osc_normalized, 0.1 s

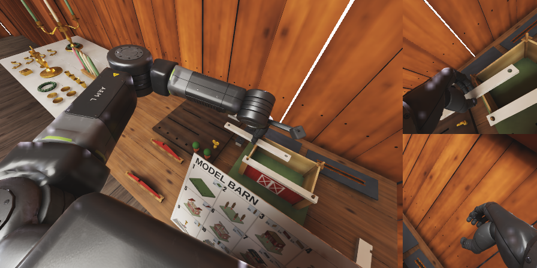R 409 -371 1290, 49 9 -87, 85 15 50, 40, tips 15 20 124, 21 74 125, 4 74 125, -12 75 122, -27 77 109. L 438 -28 983, -6 1 -100, -96 27 6, 17, tips 15 -33 125, 22 -65 125, 3 -65 123, -10 -40 66, -22 -39 60. Base. Head 22 51. Camera 67 26 1425, 57 24 -79, 38 -93 -1

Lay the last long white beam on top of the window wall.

[0.000, 0.000, 0.000, 0.000, 0.000, 0.000, 0.17, 0.000, 0.000, 0.000, 0.000, 0.000, 0.000, 0.000, 0.000, 0.000, 0.000, 0.000, 0.000, 0.000, 0.000, 0.000, 0.055, -0.140, 0.003, 0.000, 0.000, 0.000, 0.95, 0.000, 0.000, 0.000, 0.000, 0.000, 0.000, 0.000, 0.000, 0.000, 0.000, 0.000, 0.000, 0.000, 0.000, 0.000, 0.000, 0.000, 0.000, 0.000, 0.000]
